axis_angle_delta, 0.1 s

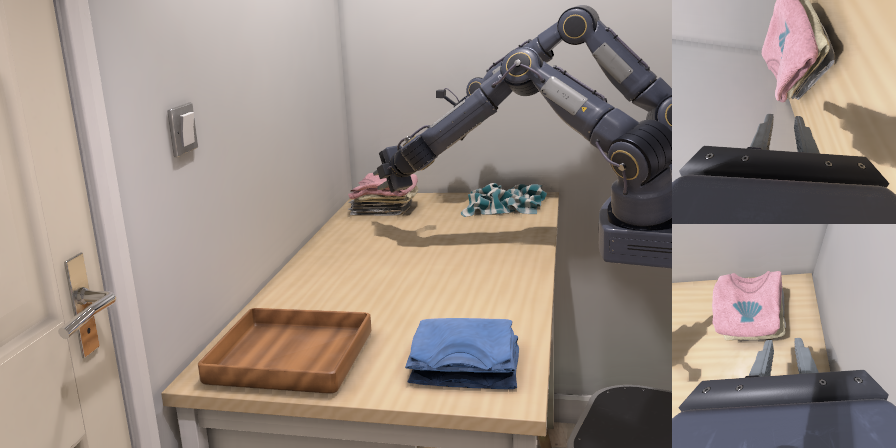R 702 -152 159, 63 11 -77, 24 -97 5, 30. L 749 103 132, 75 -47 -46, -38 24 -89, 30. Base. Camera -239 1929 634, 51 -81 -28, -86 -51 -8

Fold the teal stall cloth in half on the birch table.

right position: 0.0 0.0 0.0
left position: -1.9 0.6 0.8; rotation: 0.30 0.57 0.76 5.9; gripper: 3.1
base: 0.0 0.0 0.0
